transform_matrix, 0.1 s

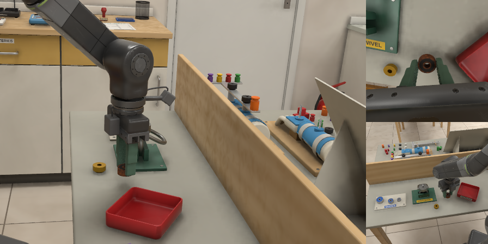R 358 -221 48, 0 0 -100, -63 -78 0, 34. Camera -522 -662 493, 89 32 -33, 36 -93 7
matrix: 0.777 -0.629 0.003 0.358 -0.629 -0.777 0.001 -0.221 0.002 -0.003 -1.000 0.048; gripper: 0.034

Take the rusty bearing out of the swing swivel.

matrix: 0.775 -0.632 0.002 0.357 -0.632 -0.775 0.001 -0.222 0.001 -0.002 -1.000 0.025; gripper: 0.000
